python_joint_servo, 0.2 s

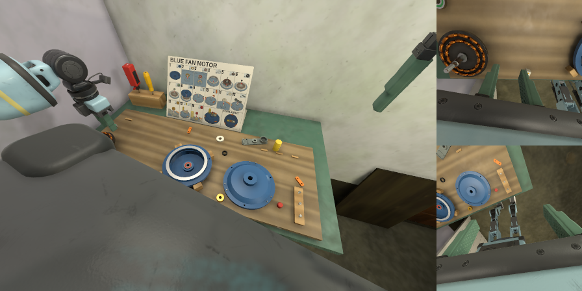R joints 122 32 -70 98 -68 116 -106, 405 -150 433, 0 0 -100, 0 -100 0, 110. L joints 122 101 -106 106 88 -93 4, 305 582 180, 0 0 -100, -3 -100 0, 34. Torso joints 491. Base. Camera 117 36 570, 57 29 -77, 46 -89 0
right.servo_j([2.133, 0.559, -1.221, 1.717, -1.186, 2.022, -1.843])
right.gripper.move(0.110)
left.servo_j([2.124, 1.757, -1.845, 1.855, 1.528, -1.621, 0.079])
left.gripper.move(0.034)
torso.move(0.491)
base.move(0.000, 0.000, 0.000)

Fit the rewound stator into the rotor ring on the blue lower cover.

right.servo_j([2.119, 0.560, -1.227, 1.715, -1.193, 2.016, -1.850])
left.servo_j([2.163, 1.787, -1.856, 1.712, 1.502, -1.654, -0.092])
torso.move(0.494)
